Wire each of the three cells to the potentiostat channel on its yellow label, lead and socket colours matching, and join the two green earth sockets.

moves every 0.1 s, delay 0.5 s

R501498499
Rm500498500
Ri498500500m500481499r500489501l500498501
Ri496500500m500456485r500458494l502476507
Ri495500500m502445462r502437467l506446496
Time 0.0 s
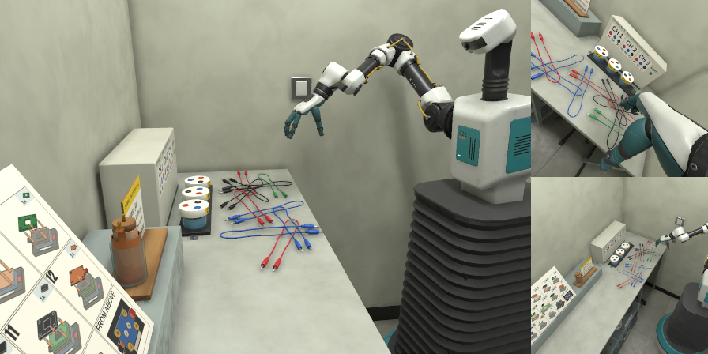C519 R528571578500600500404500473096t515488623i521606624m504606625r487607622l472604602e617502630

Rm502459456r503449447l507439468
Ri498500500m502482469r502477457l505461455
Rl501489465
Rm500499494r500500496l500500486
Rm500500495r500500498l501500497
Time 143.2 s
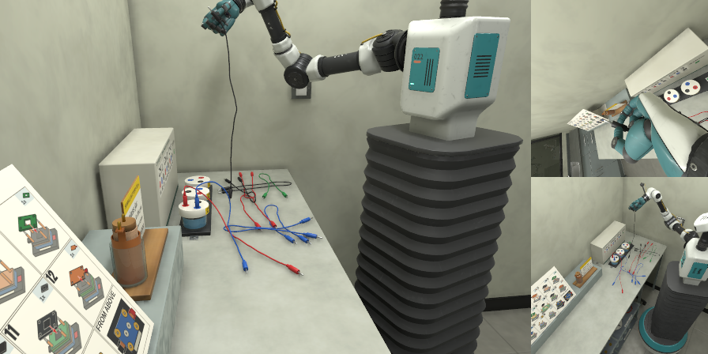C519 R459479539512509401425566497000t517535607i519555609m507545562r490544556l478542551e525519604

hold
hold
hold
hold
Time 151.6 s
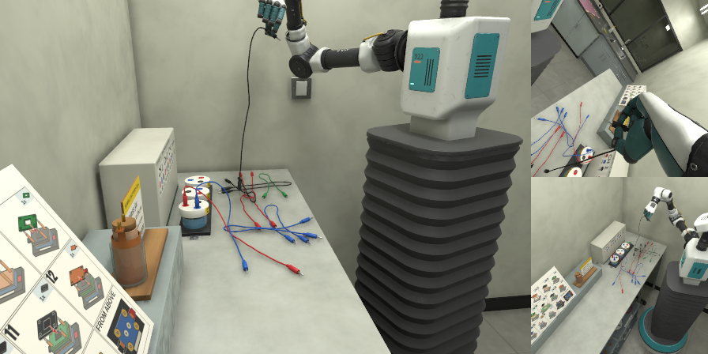C519 R498492543476594476534485407000t517535607i519555609m507545562r490544556l478542551e530511612

R508500499503488509500
R508500499503489509500
R508500498502489508500
R508501499502489507500
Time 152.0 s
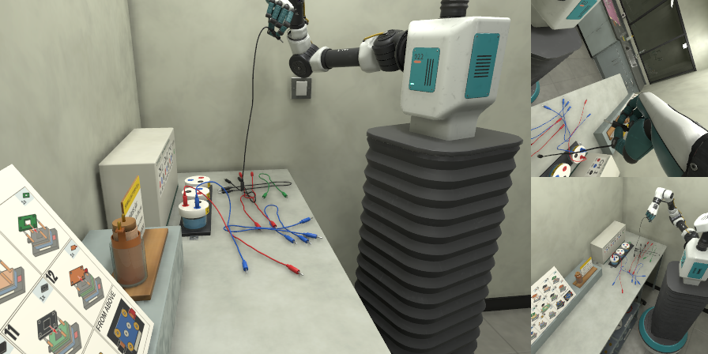C519 R500493543468591475549493413000t517535607i519555609m507545562r490544556l478542551e530510612

R506500499502491506500
R504499499501494504500
R502499498501497502500
hold
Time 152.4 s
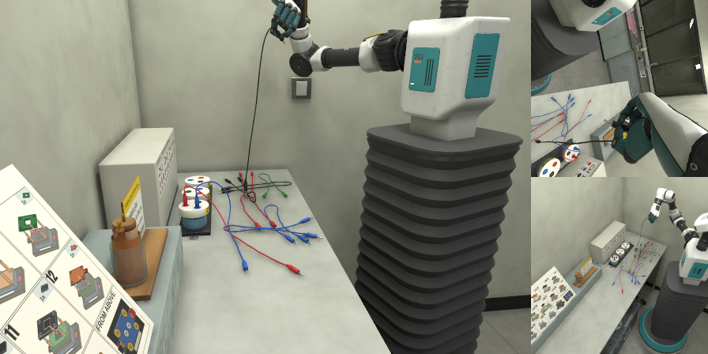C519 R503493543460587472565505424000t517535607i519555609m507545562r490544556l478542551e531509613

R500498498500500500500
hold
hold
hold
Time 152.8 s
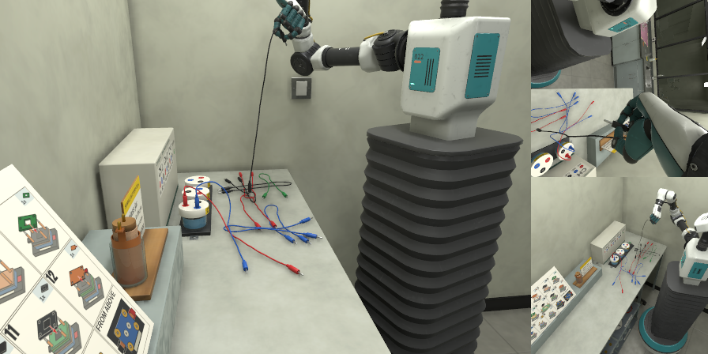C519 R505494543457585469572511432000t517535607i519555609m507545562r490544556l478542551e532509614

hold
hold
R500498498
hold
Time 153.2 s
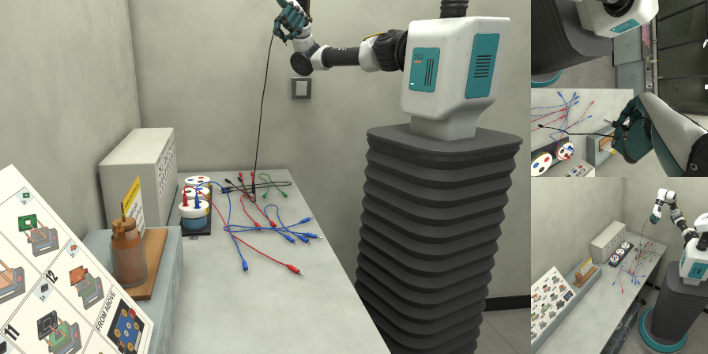C519 R505494543457585468573512433000t517535607i519555609m507545562r490544556l478542551e531509614

hold
hold
hold
hold
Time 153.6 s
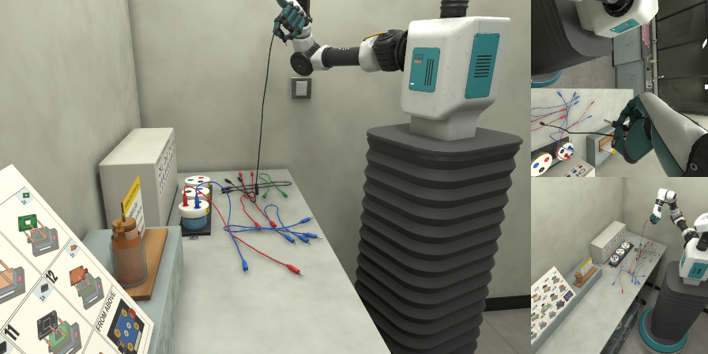C519 R505494543457585468573512432000t517535607i519555609m507545562r490544556l478542551e531509613

hold
hold
hold
hold
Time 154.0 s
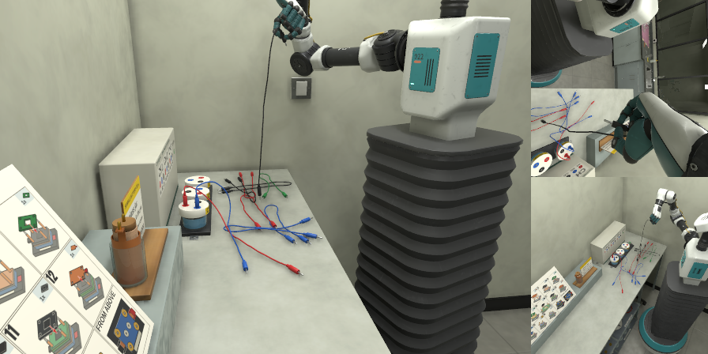C519 R505494543457585469573512432000t517535607i519555609m507545562r490544556l478542551e531509613

hold
hold
hold
hold
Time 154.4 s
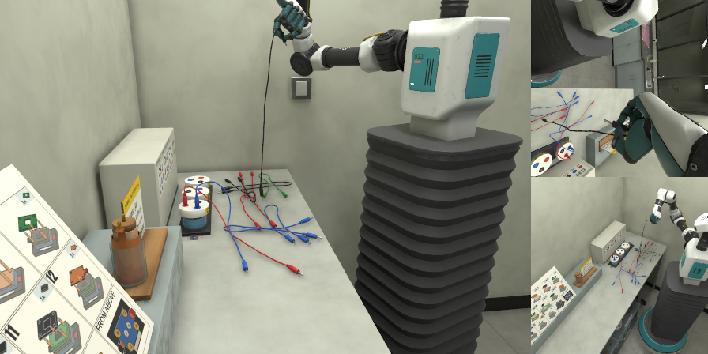C519 R505494543457585468573512432000t517535607i519555609m507545562r490544556l478542551e531509613

hold
hold
hold
hold
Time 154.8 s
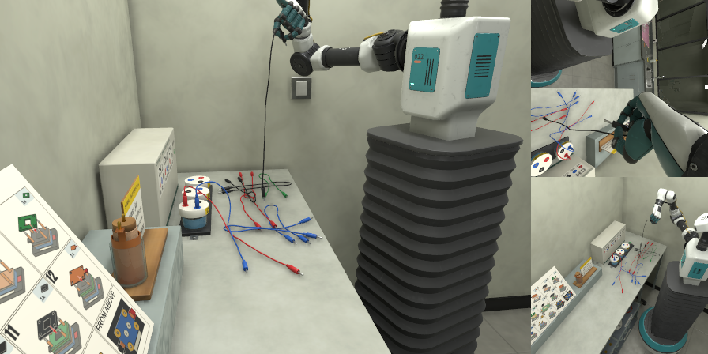C519 R505494543457585468573512432000t517535607i519555609m507545562r490544556l478542551e531509613

hold
hold
hold
hold
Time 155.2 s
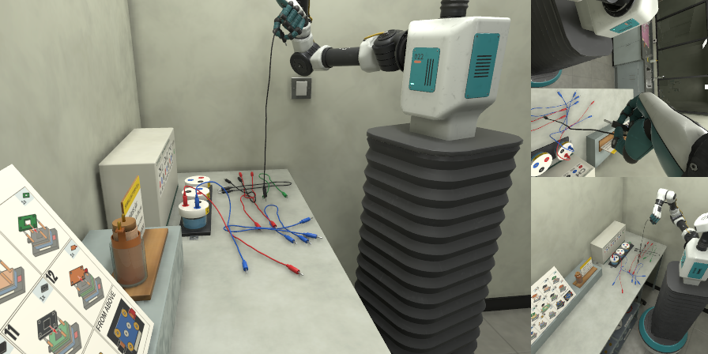C519 R505494543457585468573512432000t517535607i519555609m507545562r490544556l478542551e531509613

hold
hold
hold
hold
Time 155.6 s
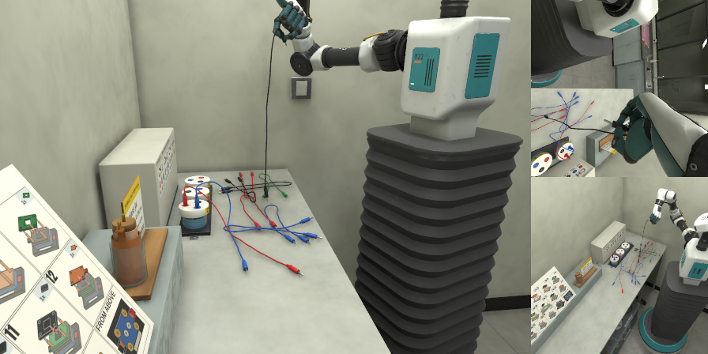C519 R505494543457585468573512432000t517535607i519555609m507545562r490544556l478542551e531509613

hold
hold
hold
hold
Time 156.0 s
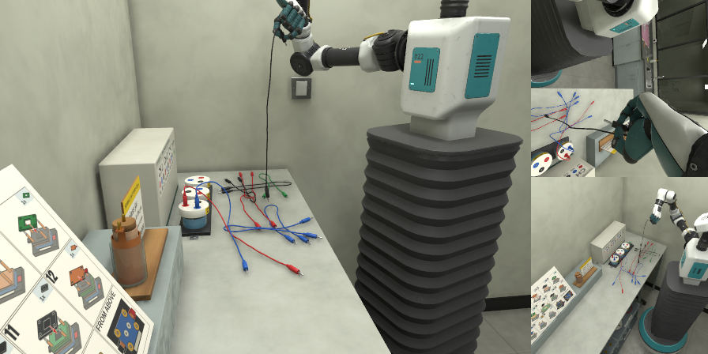C519 R505494543457585468573512432000t517535607i519555609m507545562r490544556l478542551e531509613

hold
hold
hold
hold
